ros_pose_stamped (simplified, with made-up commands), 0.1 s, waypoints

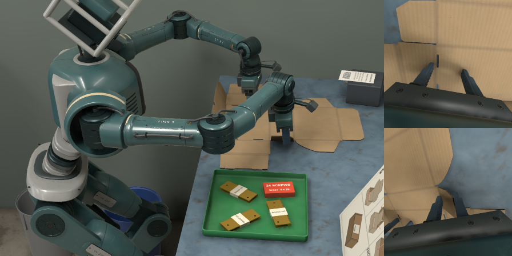R 578 -62 41, 16 22 -96, -16 -96 -25, 27. L 520 187 15, 7 -2 -100, -34 -94 0, 66. Base. Camera 204 -1674 1040, 5 86 -51, 100 -8 -4
right_pose: {position: {x: 0.5785, y: -0.0618, z: 0.0408}, orientation: {x: -0.986, y: 0.090, z: -0.068, w: 0.119}}
right_gripper: {position: 0.0273}
left_pose: {position: {x: 0.5202, y: 0.1871, z: 0.0153}, orientation: {x: 0.984, y: -0.175, z: 0.037, w: 0.006}}
left_gripper: {position: 0.0660}
base: {forward: 0.0000, left: 0.0000, turn_left: 0.000}

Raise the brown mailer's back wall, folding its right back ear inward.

right_pose: {position: {x: 0.5876, y: -0.0297, z: 0.0530}, orientation: {x: -0.994, y: 0.097, z: -0.054, w: -0.002}}
right_gripper: {position: 0.0003}
left_pose: {position: {x: 0.5195, y: 0.1894, z: 0.0004}, orientation: {x: 0.982, y: -0.186, z: 0.033, w: 0.003}}
left_gripper: {position: 0.0662}
base: {forward: 0.0001, left: 0.0005, turn_left: 0.000}
